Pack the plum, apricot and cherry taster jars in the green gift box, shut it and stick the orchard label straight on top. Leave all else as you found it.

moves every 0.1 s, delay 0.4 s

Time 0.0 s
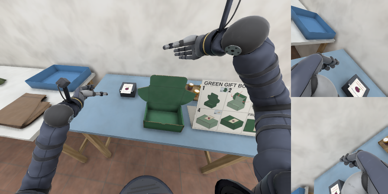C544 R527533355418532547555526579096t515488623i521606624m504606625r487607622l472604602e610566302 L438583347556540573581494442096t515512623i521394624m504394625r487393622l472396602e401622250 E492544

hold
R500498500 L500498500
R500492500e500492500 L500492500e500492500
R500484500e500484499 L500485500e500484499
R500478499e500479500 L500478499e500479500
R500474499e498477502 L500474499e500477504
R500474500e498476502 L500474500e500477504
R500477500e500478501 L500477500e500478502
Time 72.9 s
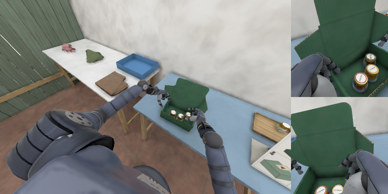C548 R566633334454564562573487567038t515510624i515583625m506544574r490541566l479539560e572632210 L536639360537585464424505435038t515490624i515417625m506456574r490460566l479461560e436616316 E535548

R496525518504501494500 L505491533492489492500
R500524508502500497500e491500504 L514490523492489492500
R501520502e501500501 L521490509493489492500
R501514500e504500500 L524490498494489492500
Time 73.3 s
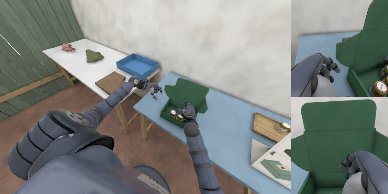C548 R560638348474568569575469559038t515510624i515583625m506544574r490541566l479539560e565632222 L525636375553576463438505422038t515490624i515417625m506456574r490460566l479461560e432615315 E535548

R500509499e502500499 L519492493496492494500
R501507499t498499500e499500499 L512495494497495496500
Re498500499 L507498497
Rt495497500
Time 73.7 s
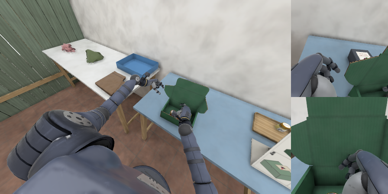C548 R559649354478567571573463558038t516511624i515583625m506544574r490541566l479539560e560631225 L532631385570562465454501411038t515490624i515417625m506456574r490460566l479461560e439615318 E535548

Rt494496500
Rt493495500
hold
Rt492494500
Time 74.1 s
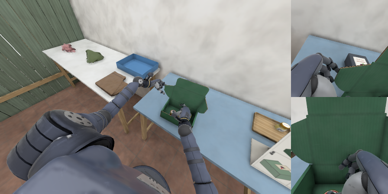C548 R559650354478567571573463558035t519513624i515583625m506544574r490541566l479539560e561631226 L537629384575557467460500408038t515490624i515417625m506456574r490460566l479461560e442618316 E535548

Rt492494500 L500501501
Rt491493500
Rt490493500
L501501501
Rt490492499
Rt490492499
R501507499t489491499 L499501498
R501508499 L497501492500499500500
R502509499 L493501486
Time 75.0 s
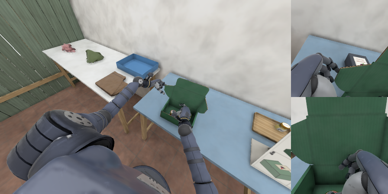C548 R559650354477566571573463558036t517513625i515583625m506544574r490541566l479539560e561631226 L537629384575557467460500408038t515490624i515417625m506456574r490460566l479461560e442618316 E535548

Rt489490498 L491501481
Rt488490498 L491501478
L494501475
Rt487490498 L499501474
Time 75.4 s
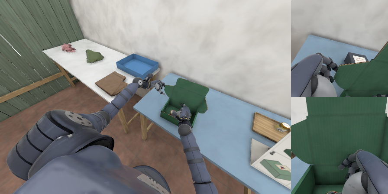C548 R559649355477566572573463557036t517512625i515583625m506544574r490541566l479539560e561631226 L536629382575557468461500408038t515490624i515417625m506456574r490460566l479461560e441619314 E535548

Rt487490499 L504501473
Rt487489499 L510500474i501505501
Rt487489499 L516500477i502506501
L520501480i502507501
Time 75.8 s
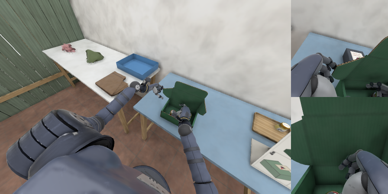C548 R559649355477566571573463558037t517512624i515583625m506544574r490541566l479539560e561631226 L533630371576557469461500408040t515490624i514413625m506456574r490460566l479461560e434621308 E535548

Rt487489498 L523501484
L523500488i501506500
L518500494
L506501500
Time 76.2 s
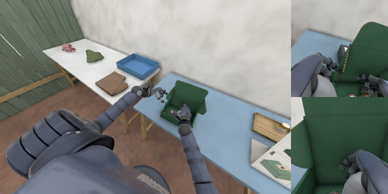C548 R559649355477566572573463557037t516511624i515583625m506544574r490541566l479539560e561631226 L537630361576557469462500408039t515490624i514414626m506456574r490460566l479461560e433624302 E535548

L487501507i500500499
Rt486490498 L474501515i500498499
L470501522i500497500
Rt487491498 L473500525i500497500
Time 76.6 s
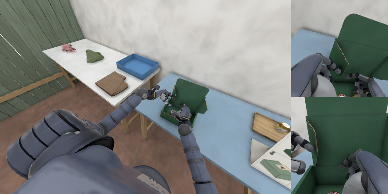C548 R559649355477566572573463557037t516511624i515583625m506544574r490541566l479539560e561631226 L544629357575557468461500408036t515490624i515420626m506456574r490460566l479461560e438626301 E535548

Rt487491498 L480500523i500497500
L488500517
Rt487492498 L495501509
hold
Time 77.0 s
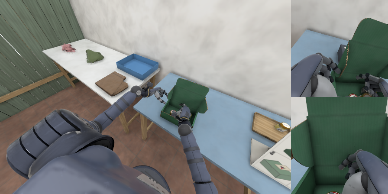C548 R559649355477566572573463557037t515511624i515583625m506544574r490541566l479539560e561631226 L534630363575557468461500408037t515490624i516419625m506456574r490460566l479461560e432623302 E535548

Rt487493498
hold
Rt488494498
Rt488495499
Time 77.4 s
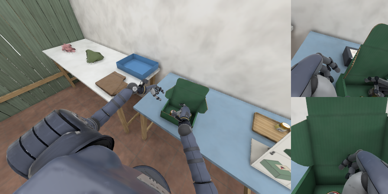C548 R559649355477566572573463557037t515511623i515583625m506544574r490541566l479539560e561631226 L529630369575557468461500408038t515490624i515417625m506456574r490460566l479461560e429621305 E535548

Rt489497499
R503508498t489497499
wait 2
R503501499t494499501i500498500 L503491504502500501500t500496500i500504500
R504492498t499502502i500493500l500500499 L506481507505500503500t500488500i500513500
R506478496498500499500t502511501i501484499m500500497r500500497l500500497 L509469508508500505500t500488500
R507464492496500500500t505523497i502476496l501500497e524495501 L513460506511500506500t500490500i500511500
R510458487493499501500t502497500i500506500m500500501r500500501l501500501e532492502 L518458496512501507500t500498500i500504500
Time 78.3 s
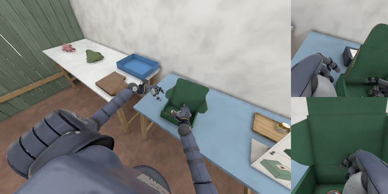C548 R559650355477566571573463558035t515513622i515583625m506544574r490541566l479539560e561631226 L529630369575557468461500408038t515490624i515417625m506456574r490460566l479461560e429621305 E535548

R514458483491498501500t500489501m500500502l500500502e537488503 L523460487513502508500t500498500i500503500
R518459481491496502500i498516502l500500502e544483503 L527463483512502507500t500497500
R521460480491494503500m500500501e545480502 L528464484511502507500t500498500i500502500r500500499
R524462480492491504500 L530464488510502507500t500492498i500508498m500500498r500500498l500500498
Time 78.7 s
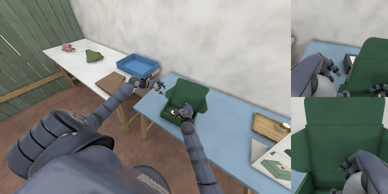C548 R561641352478569569573465558016t515524623i516567624m506544572r490541564l479539557e566630225 L532617372571565475461508408020t515478624i516429625m506457574r490460566l479461560e431617312 E535548

R527465481494489505500 L532465494510502507500t500497500i500502500m499500500r500500499l501500500
R531472484498487506500 L536473499511502507500t500492499i500506499m500500498r500500499l500500499
R534478487501485506500 L538483503511502508500t500500501i500499500m500500501r500500501l500500501
R536486491503484506500 L536497504509502508500t499503501i499497501
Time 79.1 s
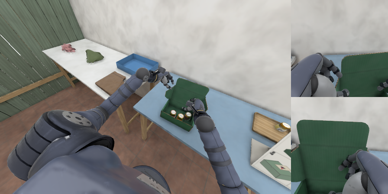C548 R568623344473576559571475566034t515514624i515581625m506544574r490540566l479539560e583624227 L543601366563576486457520412016t515475624i516432625m506457574r490460566l479461560e441613321 E535548

R537492495506485506500 L530509504507502506500i499495501
R537499499508486506500 L520515503504501503500t500503500
R536504502510486505500 L511515501
R533508505511487504500 L506512500
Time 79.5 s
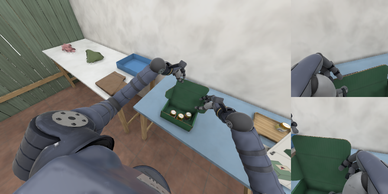C548 R580611337457576549559483579034t515513624i515581626m506544575r490541566l479539560e601614222 L558590366553584497451528417006t516469624i516438624m506457573r490460565l479461559e458606330 E535548

R529511507512489504500 L503509500
R521515508512489504500 L502504500
R513517509513488503500
R506517509513489502500
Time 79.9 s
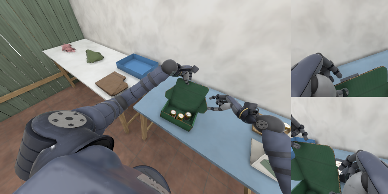C548 R595610336441567545541478588034t515513624i515581626m506544574r490541566l479539560e610607216 L567595367548588502448530420013t515473624i515433625m506457574r490460566l479461559e465605330 E535548

R501515508511490502500 L499500500
R498511505508492501500
R498506503505495501500
R499503501 L500500500501500500500
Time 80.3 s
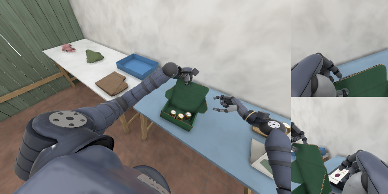C548 R605615339429555544527463589034t515513624i515581626m506544574r490541566l479539560e606609223 L568597367548588502448531420014t515473624i515433625m506457574r490460566l479461559e466606329 E535548

hold
hold
hold
hold
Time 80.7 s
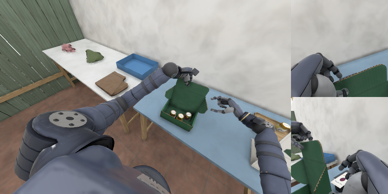C548 R605620341423548542519453586034t515513624i515581626m506544574r490541566l479539560e601610232 L568597367548587502448531420014t515473624i515433625m506457574r490460566l479461559e466606329 E535548

L499499499
R499500499
hold
L499500500
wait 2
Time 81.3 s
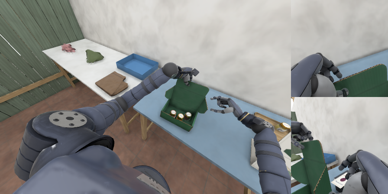C548 R604620342423547542518453586034t515513624i515581626m506544574r490541566l479539560e601610232 L568597367548587503448531420014t515473624i515433625m506457574r490460566l479461559e466606329 E535548

R500499500 Lt500495500i500504500
hold
Lt500495500i500504500
Lt500496500i501504500
Lt500496500i501504500
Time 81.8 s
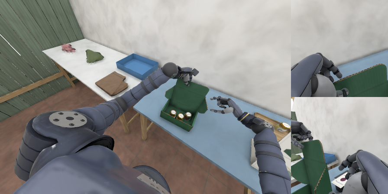C548 R604620341423547542518453586034t515513624i515581626m506544574r490541566l479539560e601610232 L568597367548587503448531420014t515473624i515433625m506457574r490460566l479461559e465606329 E535548

Lt500496500i501504500
Lt500496500i500504500
Lt500496500i500504500
Lt500496500i500504500
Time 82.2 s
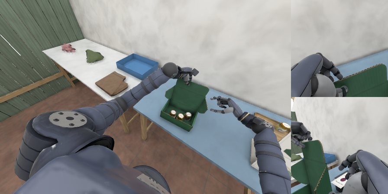C548 R604620341423547542518453586034t515513624i515581626m506544574r490541566l479539560e601610232 L568597367548587503448531420005t515468624i515438625m506457574r490460566l479461559e465606329 E535548

Lt499496500i500505500
Lt500495500i501505500
Lt500499499i500502499
Lt501489495i502511495m500500499r500500499l500500499
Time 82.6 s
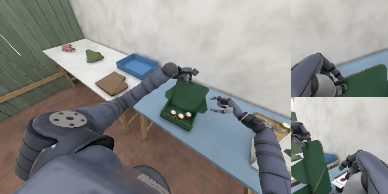C548 R604620341423547542518453586034t515513624i515581626m506544574r490541566l479539560e601610232 L568597367548587503448531420000t515463624i516443625m506457574r490460566l479461559e465606329 E535548

Lt502479491i504521490m500500497r500500497l501500497
Lt503472487i505526487
Lm500500497r500500497l501499497
Lt503474488m500500497r500500497l501500498
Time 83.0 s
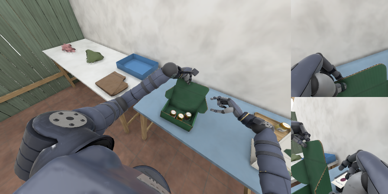C548 R604620341423547542518453586034t515513624i515581626m506544575r490541566l479539560e601610232 L568597367548587503448531420000t515461625i516445626m506457574r490460566l479461559e465606329 E535548

Lt503475488i505526486m500500497r500500497l500500498
Lm500500497r500500497l500500498
hold
Lm500500497r500499497l500499498
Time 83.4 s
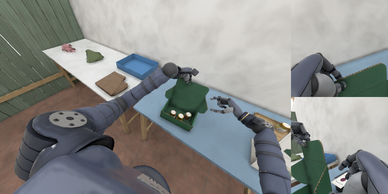C548 R604620341423547542518453586034t515513624i515581626m506544574r490541566l479539560e601610232 L568597367548588503448531420000t516458624i517446625m506456571r490460563l479461556e465606329 E535548

hold
Lm500500497l500499498
L500498499r499499499
hold
Lm500499499r499499499l500499499
hold
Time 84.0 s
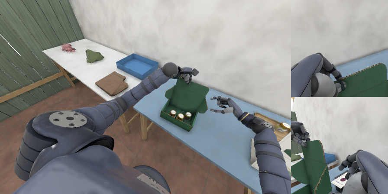C548 R604620341423547542518453586034t515513624i515581626m506544574r490541566l479539560e601610232 L568597367548588503448531420000t516459624i517447625m506456566r491460558l479460553e465606329 E535548

hold
L497499496503500497500r500498499
L495500493507500495500
L492502490511500493500
L491503488514500491500
L491505487515500490500
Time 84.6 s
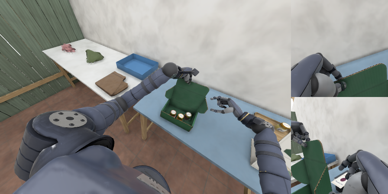C548 R604620341423547542518453586034t515513624i515581626m506544575r490541566l479539560e601610232 L568597367549587503449532420000t516459624i517447625m506455563r490458556l478458551e465606329 E535548

L491507488515500490500
L492509488515500490500
L493512489515500491500
L493515490515500491500
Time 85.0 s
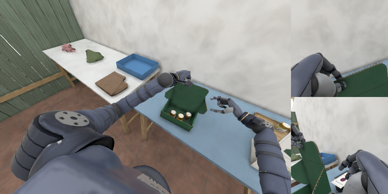C548 R604620341423547542518453586034t515513624i515581626m506544575r490541566l479539560e601610232 L565598363558579518453551428000t516458624i517446625m506455563r490457556l478458551e458613324 E535548

L494518491515500490500t501478489
L495521493514500490500
L497524495514500491500
L498527497514499492500t500482491
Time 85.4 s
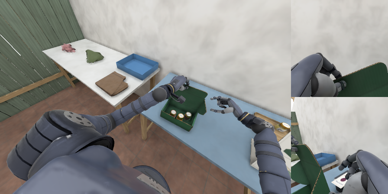C548 R604620341423547542518453586034t515513624i515581626m506544575r490541566l479539560e601610232 L562599359568566532461570440000t517457623i517445625m506455563r490457556l478458551e450622312 E535548

L499528499514499492500
L500528500514499492500
L500527500514500491500
L501526501514500491500e532500475
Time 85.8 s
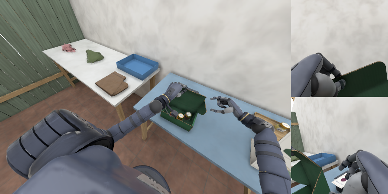C548 R604620342423547542518453586034t515513624i515581626m506544574r490541566l479539560e601610233 L560603355577545545474587459000t517454622i516443626m506455563r490457556l478458551e449631293 E535548

L502524503513500491500e525498493
L503522505512499492500e518498506
L504518506509499494500t502478490i505528485e511498513
L502506504501499499500e496500509
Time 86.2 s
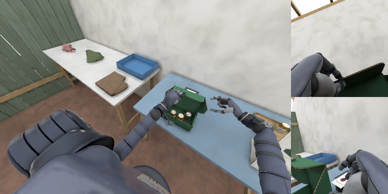C548 R604620342423547542518453586034t515513624i515581626m506544575r490541566l479539560e601610232 L559612354582519553488598483000t516456623i517445625m506455563r490457556l478458551e460636271 E535548

L499493501492500505500e482502503
L499485499487500509500e476502502
L500482500484500510500e477501507
L501481502484500510500
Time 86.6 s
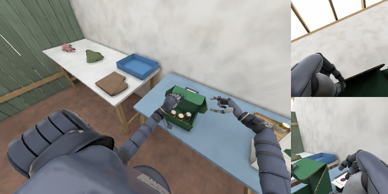C548 R604620341423547542518453586034t515513624i515581626m506544574r490541566l479539560e601610232 L560618355583501555499600499000t515458623i517446625m506455563r490457556l478458551e468635271 E535548

L501482503485500510500
L501484502487500509500
L501488501490500506500
L500493501495500503500
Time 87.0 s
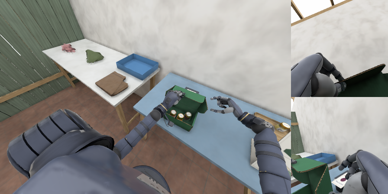C548 R604620341423547542518453586034t515513624i515581626m506544574r490541566l479539560e601610232 L560612355582522553487597480000t515459624i517447625m506455563r490457556l478458551e460636273 E535548

hold
hold
hold
L500500500
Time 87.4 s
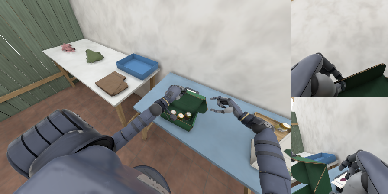C548 R604620341423547542518453586034t515513624i515581626m506544574r490541566l479539560e601610232 L560606355579539548477590464000t516458623i517447625m506455563r490457556l478458551e453634282 E535548

hold
hold
L500501500
hold
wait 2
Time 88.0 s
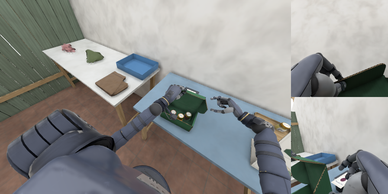C548 R604620341423547542518453586034t515513624i515581626m506544575r490541566l479539560e601610232 L560606355578540548476590463000t516458623i517447625m506455563r490457556l478458551e452634283 E535548

Rt500497500i500502500 Lt501488495i502514494
Lt500501500i500501500
Lt500502500i500499500
Lt500503500i500498500
Lt500503500i500497499
Lt500508500i499492499m500500502r500501502l500501501
Lt500517501i499481500m500501505r500504504l501503503
Lt499524501i499475500m500501503r500501505l501502505
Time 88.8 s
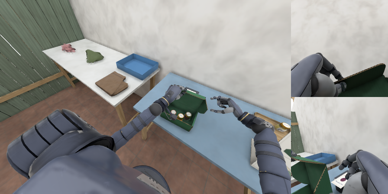C548 R604620341423547542518453586038t515511624i515583626m506544575r490541566l479539560e601610232 L560606355578540548476590463000t516460624i516445625m506455563r490457556l478458551e452634283 E535548

Lt499521501i499481501m500501506r500501503
Li500491500m500500506r500499505l500500502
Lm500500506l500500503
hold
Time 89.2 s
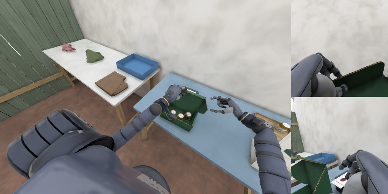C548 R604620341423547542518453586038t515510624i515583626m506544575r490541566l479539560e601610232 L560606355578540548476590463008t516469624i516435625m506456565r490459558l478460552e452634283 E535548

Lr500500502l500500503
hold
L498498500499500501500r500501501l501500501
L496496498r500501501
